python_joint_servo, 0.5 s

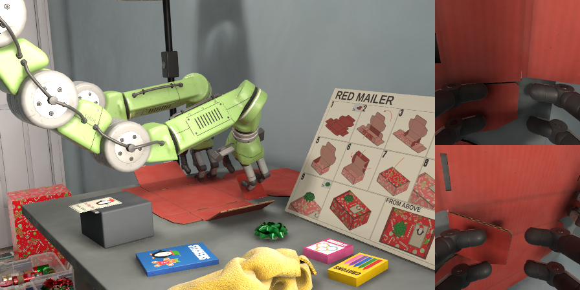R joints -3 29 12 65 64 -103 -55, 671 -34 811, 28 53 -80, -15 85 51, 35, tips 19 -27 130, 18 24 130, -18 24 130, -18 -24 130. L joints -3 44 6 47 29 -115 -51, 670 203 765, 6 16 -99, 2 99 16, 38, tips 18 27 131, 18 -27 130, -18 -30 131, -18 28 130. Torso joints 627. Base. Camera -95 -1250 1169, 49 85 -19, 86 -50 -5
right.servo_j([-0.058, 0.505, 0.214, 1.130, 1.109, -1.806, -0.961])
right.gripper.move(0.035)
right.move_thumb(0.019, -0.027, 0.130)
right.move_index(0.018, 0.024, 0.130)
right.move_middle(-0.018, 0.024, 0.130)
right.move_ring(-0.018, -0.024, 0.130)
left.servo_j([-0.058, 0.767, 0.110, 0.812, 0.504, -2.008, -0.883])
left.gripper.move(0.038)
left.move_thumb(0.018, 0.027, 0.131)
left.move_index(0.018, -0.027, 0.130)
left.move_middle(-0.018, -0.030, 0.131)
left.move_ring(-0.018, 0.028, 0.130)
torso.move(0.627)
base.move(0.000, 0.000, 0.000)

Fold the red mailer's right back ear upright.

right.servo_j([-0.118, 0.514, 0.185, 1.107, 0.976, -1.722, -0.959])
right.gripper.move(0.000)
right.move_thumb(0.019, -0.003, 0.120)
right.move_index(0.018, -0.007, 0.113)
right.move_middle(-0.018, -0.007, 0.113)
right.move_ring(-0.018, 0.007, 0.113)
left.servo_j([-0.066, 0.761, 0.093, 0.808, 0.470, -1.973, -0.891])
left.gripper.move(0.056)
left.move_thumb(0.018, 0.026, 0.131)
left.move_index(0.018, -0.045, 0.138)
left.move_middle(-0.018, -0.027, 0.131)
left.move_ring(-0.018, 0.027, 0.130)
base.move(0.000, 0.000, 0.001)
